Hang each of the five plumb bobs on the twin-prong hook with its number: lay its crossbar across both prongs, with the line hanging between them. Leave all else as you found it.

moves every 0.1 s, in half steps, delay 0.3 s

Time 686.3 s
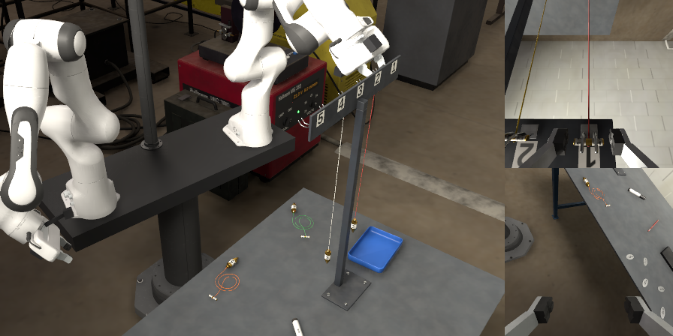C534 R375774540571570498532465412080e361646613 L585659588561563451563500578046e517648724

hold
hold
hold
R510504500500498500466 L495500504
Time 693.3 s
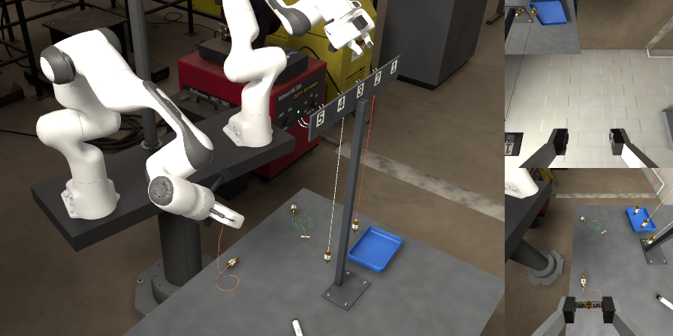C534 R483745558547568556577500436029e387651605 L591673665560563451563500578046e492651783

R517384543482492476500
R515388539473490472500
R514394536467490470500
R510408528464490471500
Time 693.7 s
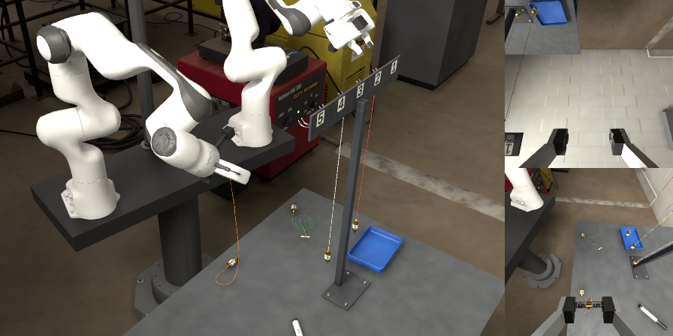C534 R487718568550568554578490439029e381645621 L590673665560563451563500578046e492651783

R506422516461490471500
R502434508460490473500e480502554
R501442503458490476500
R499444502456490480500
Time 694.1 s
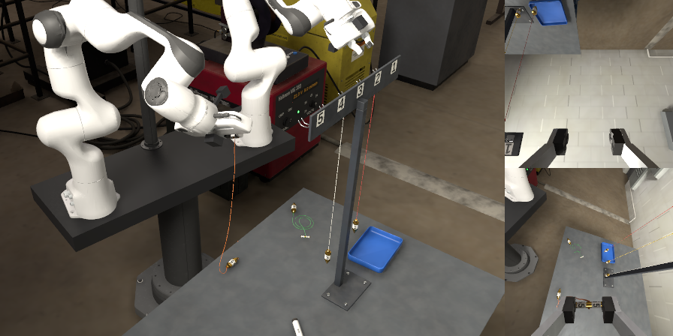C534 R490695576562567542577459452029e373643637 L591673665560563451563500578046e492651783

R500444500456490482500
R504442498455492484500
R510442492453492487500
R525442485452492492500
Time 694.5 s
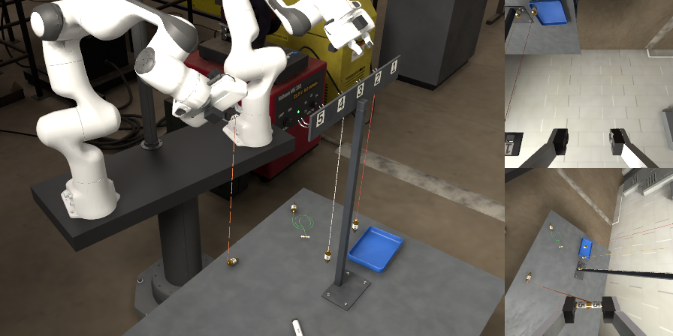C534 R490683577571565528571435473029e369644648 L591673665561563451563500578046e492651783

R542442478451492494500
R552444470452492496500
R554446467452494496500
R552456458452494499500
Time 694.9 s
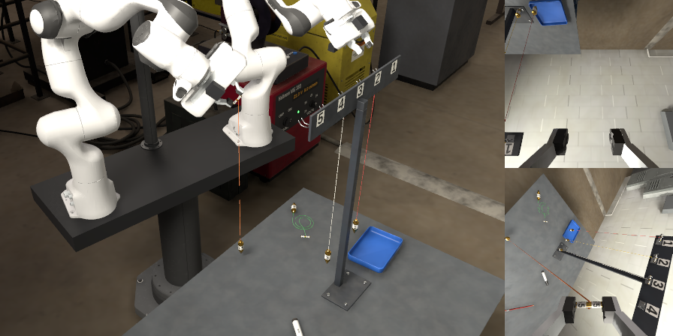C534 R493668575576564508563423509029e367645652 L590673665561563451563500578046e492651783

R548468450452494504500
R540484438452494506500
R536496433453494509500
R531502429453494512500
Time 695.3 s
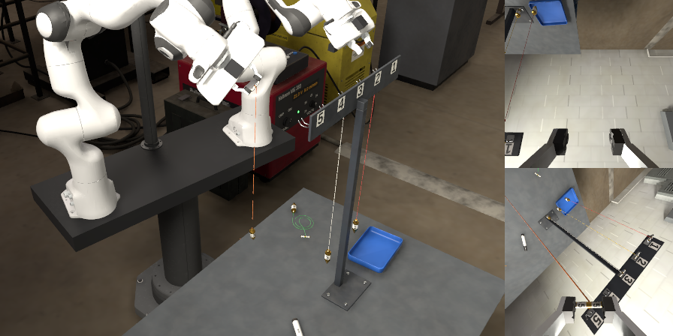C534 R504656567577563488561432541029e373644645 L590673665561562451563500578046e492651783

R531502429454494515500
R531502429456494516500
R531504429459494518500
R530504434467494516500
